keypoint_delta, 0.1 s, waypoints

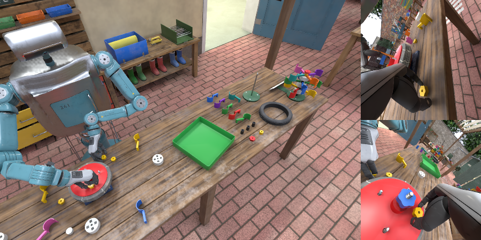R -447 838 408, 0 100 0, 92 0 40, 17, tips 15 24 124, 15 69 126, 6 43 74. L -479 929 622, 34 94 -5, 17 -1 99, 23, tips 15 -22 124, 16 -76 125, 6 -44 68. Base. Camera 946, -3 72 69, 100 4 0

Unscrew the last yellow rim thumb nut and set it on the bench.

R485500485504500502496500498t500501500i500500500m500500500 L500499500501499505499499496t500502500i499502501m500500505 B500500500
